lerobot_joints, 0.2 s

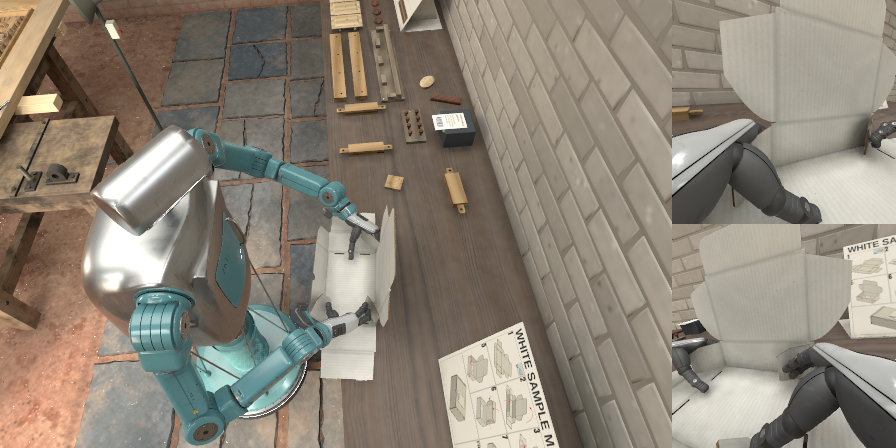R joints 3 27 -25 118 29 -43 56, 427 -75 880, 9 76 -64, 99 -12 1, 91, tips 15 -6 124, 21 100 126, 4 99 125. L joints 25 35 -37 93 69 -31 20, 502 99 857, -2 -73 -68, -98 14 -12, 87, tips 21 4 124, 21 -97 125, 4 -97 125. Torso joints 336. Base. Camera 443 -566 2058, -2 55 -83, 100 -5 -6
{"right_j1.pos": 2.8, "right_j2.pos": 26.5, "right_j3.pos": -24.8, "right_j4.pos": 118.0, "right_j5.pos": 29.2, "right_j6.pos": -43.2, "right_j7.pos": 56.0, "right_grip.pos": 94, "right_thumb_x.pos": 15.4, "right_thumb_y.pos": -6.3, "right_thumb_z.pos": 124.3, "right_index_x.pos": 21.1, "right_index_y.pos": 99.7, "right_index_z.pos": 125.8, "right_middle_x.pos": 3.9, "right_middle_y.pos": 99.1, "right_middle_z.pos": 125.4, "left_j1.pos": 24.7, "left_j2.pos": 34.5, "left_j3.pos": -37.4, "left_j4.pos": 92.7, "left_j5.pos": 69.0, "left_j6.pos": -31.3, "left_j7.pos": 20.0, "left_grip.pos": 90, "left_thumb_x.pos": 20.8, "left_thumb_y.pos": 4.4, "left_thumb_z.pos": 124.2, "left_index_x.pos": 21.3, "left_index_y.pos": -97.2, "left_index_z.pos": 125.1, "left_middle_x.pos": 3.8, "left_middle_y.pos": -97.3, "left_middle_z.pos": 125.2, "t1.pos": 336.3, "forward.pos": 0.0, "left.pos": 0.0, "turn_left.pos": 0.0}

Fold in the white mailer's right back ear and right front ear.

{"right_j1.pos": 2.2, "right_j2.pos": 34.4, "right_j3.pos": -23.0, "right_j4.pos": 117.9, "right_j5.pos": 37.8, "right_j6.pos": -39.0, "right_j7.pos": 53.9, "right_grip.pos": 100, "right_thumb_x.pos": 15.5, "right_thumb_y.pos": -17.9, "right_thumb_z.pos": 120.6, "right_index_x.pos": 21.1, "right_index_y.pos": 109.0, "right_index_z.pos": 122.7, "right_middle_x.pos": 3.9, "right_middle_y.pos": 106.4, "right_middle_z.pos": 125.2, "left_j1.pos": 23.6, "left_j2.pos": 33.8, "left_j3.pos": -38.2, "left_j4.pos": 90.6, "left_j5.pos": 69.9, "left_j6.pos": -28.0, "left_j7.pos": 15.0, "left_grip.pos": 75, "left_thumb_x.pos": -9.3, "left_thumb_y.pos": -6.6, "left_thumb_z.pos": 121.1, "left_index_x.pos": 21.4, "left_index_y.pos": -97.2, "left_index_z.pos": 125.0, "left_middle_x.pos": 3.8, "left_middle_y.pos": -96.9, "left_middle_z.pos": 125.2, "t1.pos": 335.6, "forward.pos": 0.1, "left.pos": 0.0, "turn_left.pos": 0.0}
